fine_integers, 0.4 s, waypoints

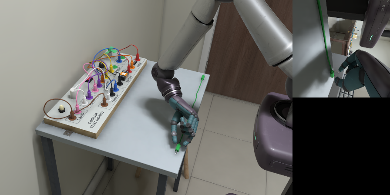R 361 100 850, -2 83 -56, -100 -1 2, 8, tips 15 31 125, 15 63 126, 6 43 75, -10 41 66, -21 39 59. Base. Camera 288 787 1534, 22 -76 -61, -94 -32 7
36082,10021,85021,-16414,16356,8895,778,1489,3057,12452,1520,6332,12561,584,4339,7459,-983,4055,6635,-2141,3879,5946,0,0,0

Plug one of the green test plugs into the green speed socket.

36337,10120,82957,-16237,16403,8771,797,1488,3067,12452,1485,6404,12546,569,4337,7466,-985,4059,6650,-2118,3880,5946,-17,7,0
